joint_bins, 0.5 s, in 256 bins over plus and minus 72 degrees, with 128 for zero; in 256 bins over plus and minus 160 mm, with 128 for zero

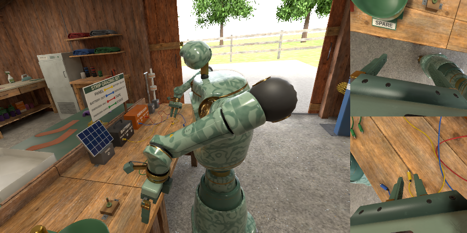R joints 77 113 -102 106 139 -55 -66, 279 -523 74, 30 39 -87, 77 -63 -1, 28. L joints 37 125 -48 131 122 -54 11, 316 455 198, 23 -8 -97, -30 -95 1, 110. Torso joints 306. Base. Camera 203 870 669, 4 -92 -40, -100 0 -9

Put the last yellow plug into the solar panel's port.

129 127 125 127 129 130 123 65 128 128 128 128 128 128 128 255 128 128 128 128
